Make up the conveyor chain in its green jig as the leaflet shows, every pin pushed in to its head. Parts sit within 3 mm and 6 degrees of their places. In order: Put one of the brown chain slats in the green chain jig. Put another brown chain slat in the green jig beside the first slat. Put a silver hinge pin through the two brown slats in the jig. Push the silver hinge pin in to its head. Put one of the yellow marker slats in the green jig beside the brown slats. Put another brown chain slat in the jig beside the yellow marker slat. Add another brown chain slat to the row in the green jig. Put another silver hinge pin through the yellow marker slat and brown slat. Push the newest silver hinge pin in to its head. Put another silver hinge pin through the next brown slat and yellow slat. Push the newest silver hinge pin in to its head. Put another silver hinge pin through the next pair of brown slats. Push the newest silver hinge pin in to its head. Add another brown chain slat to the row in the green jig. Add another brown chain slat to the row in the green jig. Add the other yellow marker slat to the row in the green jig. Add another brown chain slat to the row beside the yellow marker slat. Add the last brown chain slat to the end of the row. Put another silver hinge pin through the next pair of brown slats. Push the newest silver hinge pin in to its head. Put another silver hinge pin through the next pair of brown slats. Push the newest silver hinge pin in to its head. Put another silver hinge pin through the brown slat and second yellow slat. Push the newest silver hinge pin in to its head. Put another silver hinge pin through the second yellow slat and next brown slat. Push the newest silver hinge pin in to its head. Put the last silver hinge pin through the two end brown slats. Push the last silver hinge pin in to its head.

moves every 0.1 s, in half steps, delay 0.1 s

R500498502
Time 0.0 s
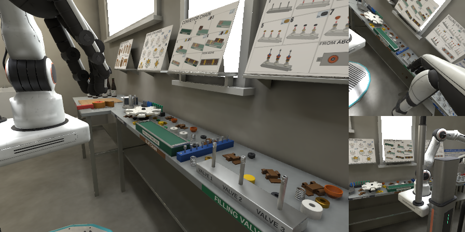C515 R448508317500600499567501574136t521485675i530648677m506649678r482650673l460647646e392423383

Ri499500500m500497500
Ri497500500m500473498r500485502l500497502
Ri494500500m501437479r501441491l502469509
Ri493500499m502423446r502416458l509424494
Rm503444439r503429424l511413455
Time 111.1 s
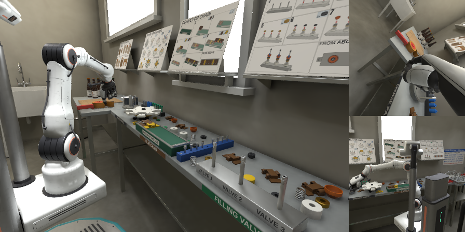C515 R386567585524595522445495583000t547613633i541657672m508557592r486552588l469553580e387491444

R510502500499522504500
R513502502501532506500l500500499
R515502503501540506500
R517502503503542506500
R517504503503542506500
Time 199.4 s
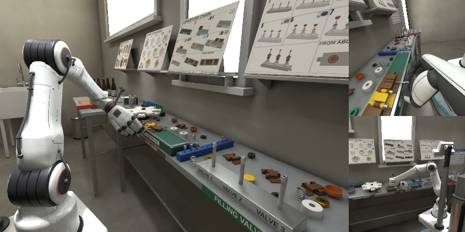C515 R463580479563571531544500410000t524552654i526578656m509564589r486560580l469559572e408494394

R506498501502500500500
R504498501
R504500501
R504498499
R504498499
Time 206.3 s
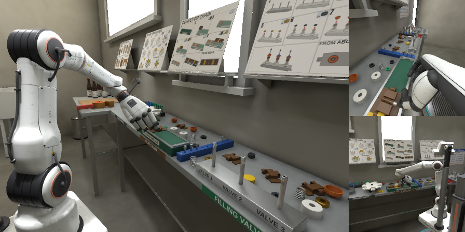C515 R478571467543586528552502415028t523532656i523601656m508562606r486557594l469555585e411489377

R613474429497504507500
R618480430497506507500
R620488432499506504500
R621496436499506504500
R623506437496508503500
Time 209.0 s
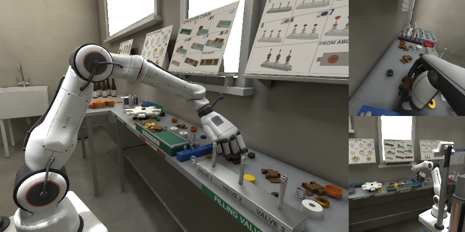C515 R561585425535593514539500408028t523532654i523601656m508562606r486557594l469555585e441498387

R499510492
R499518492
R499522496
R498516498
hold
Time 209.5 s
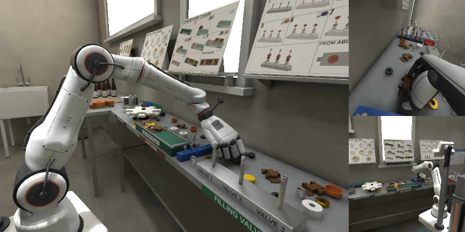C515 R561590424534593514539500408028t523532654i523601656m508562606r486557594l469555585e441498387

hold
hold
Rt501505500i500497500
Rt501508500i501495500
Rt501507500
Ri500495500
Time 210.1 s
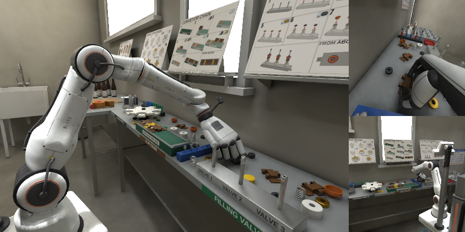C515 R561590424535593514539500408021t524537655i524598657m508562606r486557594l469555585e441498387

Rt500500499i500497499m500500499l501500499
Rt500504498i501494497m501500495r500500496l501501496
Rt500508497i501492496
Rm500500495r500500496l501501496
Rt500509498i501492498m500500495r500500496l501501497
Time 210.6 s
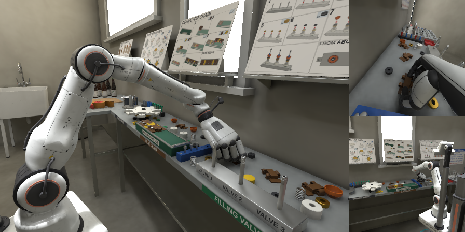C515 R561590424535593514539500408020t524538654i524596655m509562601r486557590l470556581e441498387

Rt501508498r500500496l501501497
Rm500500496r500501496l500501497
R500496500m500500496r500501496l500500497
R498482500502498500500m500500496r499501496l500501497
R496466499m500500496r499501496l500501497
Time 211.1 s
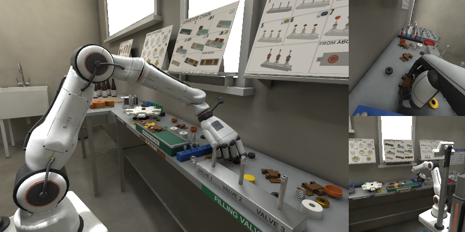C515 R561589424534593514539500408019t524538654i524596656m509562594r486558584l470558576e442498387

R486452502500490500500m500501496r499501497l500501497
R473446509500480502500
R455440520503466504500m500502498r500502498l500501498
R438436529505454503500
R420442541505444503500
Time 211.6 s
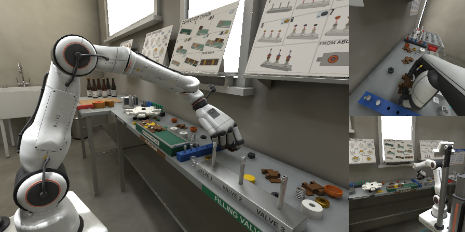C515 R553576428530593522556502417020t524538654i524596656m509564589r486560580l469559572e432493381

R408450551503436504500
R403462558503434504500
R399472563503432504500
R400482565503432504500
R400488567503432504500
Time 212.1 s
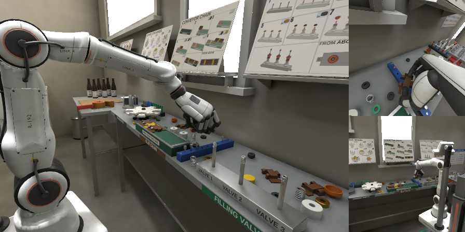C515 R527565444510593535593504463021t524538654i524596656m509564589r486560580l469560572e411489365

R400496569503432506500
R404502566503436506500
R408510565503438506500
R413516560503442506500
R424524554503450504500
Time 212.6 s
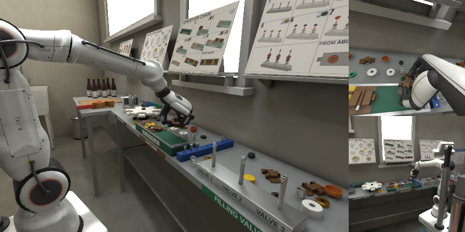C515 R500566461487593533597506521021t524538654i524596656m509564589r486560580l469560572e403489358

R437530544503458504500
R451532535503468504500
R466530524503476504500
R480526514501486504500
R493524505
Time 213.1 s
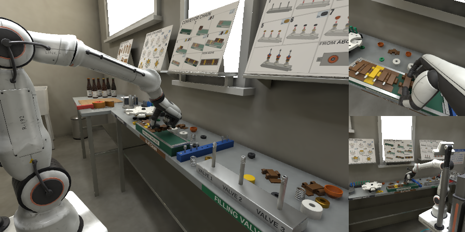C515 R486574471476593527586507551021t524538654i524596656m509564589r486560580l469560572e405489360

R498514500
R500504498502500502500
hold
hold
hold
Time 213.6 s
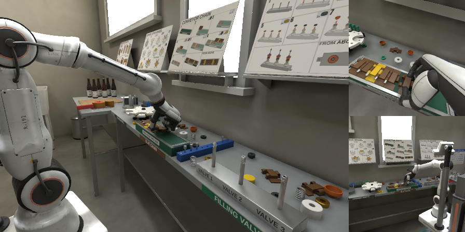C515 R485576471474593528585508552021t524538654i524596656m509564589r486560580l469560572e406489361

hold
hold
R502500500
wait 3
R502502498
R506506497502498500500
R504508499
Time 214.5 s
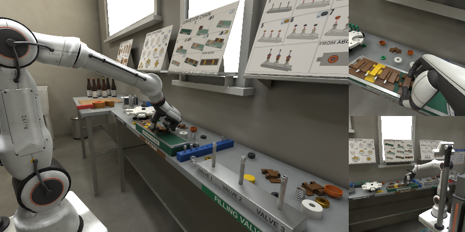C515 R486577471474593528585508552021t524538654i524596656m509564589r486560580l469560572e406489361

R500508500502500500500
R500506502
R500504502
R500504502503500493500
R498504500506500489500
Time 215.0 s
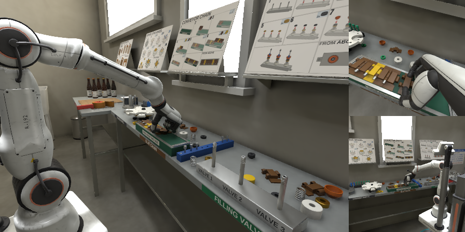C515 R486579472475592529585507552021t524538654i524596656m509564589r486560580l469560572e407489362

R496502501
R497500505504500497500
R497498507
R495498509500500500500
R494498511
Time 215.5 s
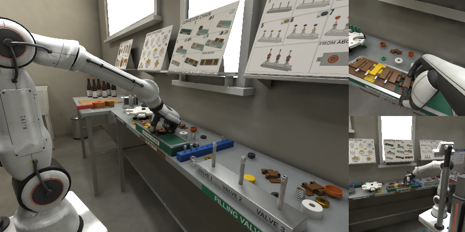C515 R486580473479593532585501553021t524538654i524595656m509564589r486560580l469560572e406489360

R494498509
R493498507
R495500505
R496500503
hold
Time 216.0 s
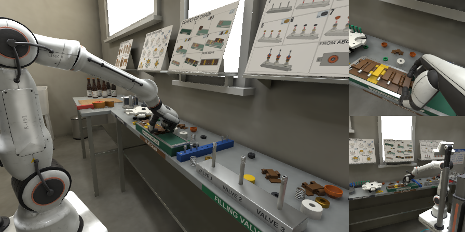C515 R484580476479593531585501553021t524538654i524595656m509564589r486560580l469560572e406489361

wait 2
R500500500t501505499i501496499
Rt499500500i500499500
Rt500499500i500501500
Rt500498500i500502500
R500498498t500498500i500502500
Rt500497500i500503499
R500492498i499503500
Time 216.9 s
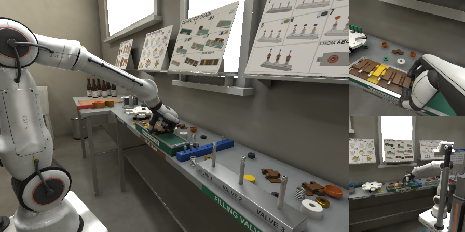C515 R484580476479593531585501553025t524535655i524598656m509564589r486560580l469560572e406489361

R500488498m500499505r500499502l501498503
R500480498m500498510r500499505l500498505
R502476498m500497511r500496507l501497509
R502482500m500499510r500498508
Rm500500506r500500506l500500504
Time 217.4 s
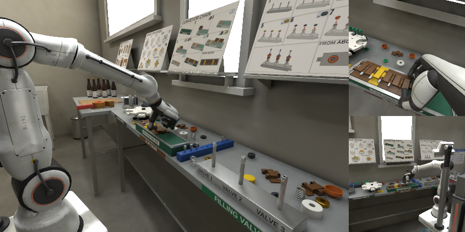C515 R484575475479593532585501553027t524533655i523601656m509561600r486557586l469557579e405489360

Rm500501504r500500506l500500502
Rr500500503l500500502
R502496498r500500503
R510486490498498498500m500500501r500500502l501500502
R523474480497494496500
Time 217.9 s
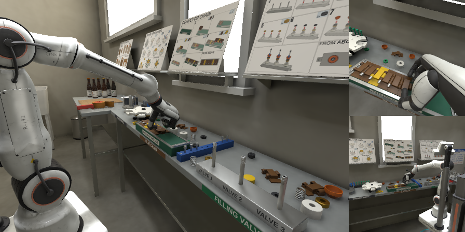C515 R484575475479593531585502553027t524533655i523601656m509562605r486557593l469556583e405489360

R544466464493486497500l501499501
R566462448491482495500
R584468434488476492500
R595476426488474490500
R598486422488472488500
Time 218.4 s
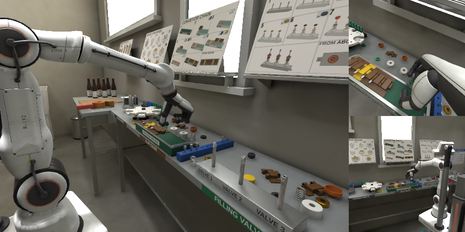C515 R501567462480596520576501566027t524533655i523601656m509562606r486557594l470555584e408488363

R598494422488472488500
R599500419487472486500
R598506422489472486500
R598510422489472486500
R598514422491474485500
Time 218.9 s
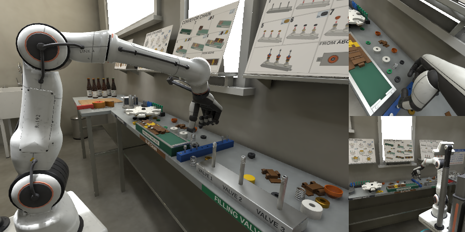C515 R528566440488599506556501583027t524533655i523601656m509562606r486557594l470555584e423490369

R597518420491474485500
R596520422493472483500
R596524422493472483500
R596528422493474483500
R596532424495474483500
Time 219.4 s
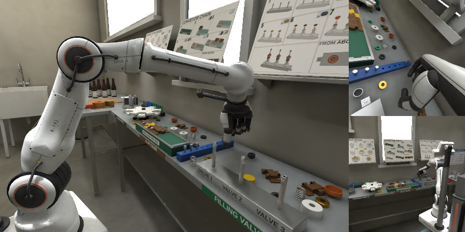C515 R556572418502600498533501594027t524533655i523601656m509562606r486557594l470555584e444496370

R594532424497474482500
R589534429497476484500
R579532439499480484500
R564530450500482486500
R548522461500486490500
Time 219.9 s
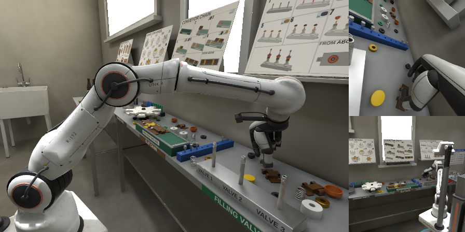C515 R580582399516599498511500599027t524533655i523601656m509562606r486557594l470555584e466510365

R534516474499490492500
R521510482499494494500
R509504492
hold
hold
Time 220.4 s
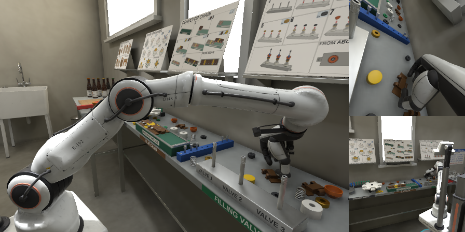C515 R588586394520598500504500600027t524533655i523601656m509562606r486557594l470555584e475518362

hold
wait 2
R496496501
R494494501
hold
hold
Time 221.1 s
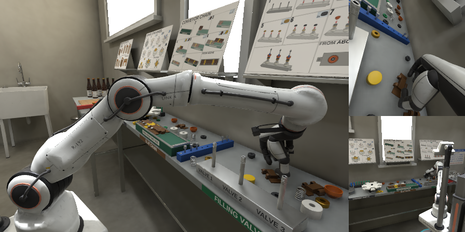C515 R587585394521598499504500600027t524533655i523601656m509562606r486557594l470555584e474517362

hold
R493506497
R491514494
R493520493
R495522497
R498514500
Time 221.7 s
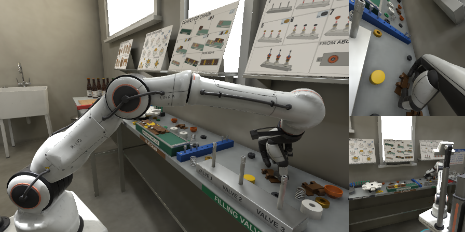C515 R586588393521598499504500600027t524533655i523601656m509562606r486557594l470555584e474516362

R498504500
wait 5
R498500498
hold
hold
Rt500507500i500495500
hold
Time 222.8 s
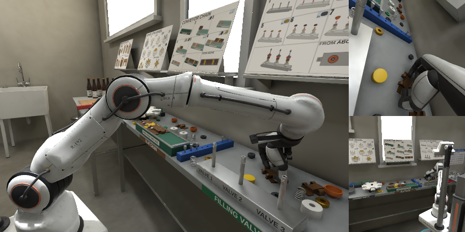C515 R586590393521598499504500600027t524533655i523601656m509562606r486557594l470555584e474517362

hold
R498498500t500499499i500500501
Rt500501499i500497499m500500499r500500498
Rt500505498i501493498m500499495r500500496l500501497
Rt501509497i502491497r500500496l501501496
Rm500500495r500500496
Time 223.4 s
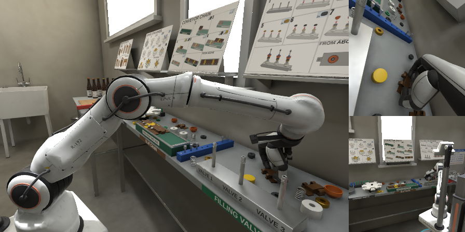C515 R586590393521598499504500600020t524537654i524596656m509562603r486557591l470556582e474517362

Rt501509498i501492498m500500495r500500496l501501496
Rt501509498r500500496
Rm500500496r500501496l500501497
Ri501492497m500500496r500501496l500501497
hold
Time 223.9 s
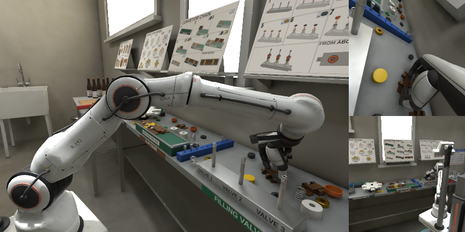C515 R586590393521598499504500600019t524538655i524596656m509562596r486557586l470557577e474517362

R498490500m500500496r499501496l500501497
R496474501
R485460509500504500500m500501497r499501497l500501497
R465452522500510500500
R444450540498516500500m500502498r500502498
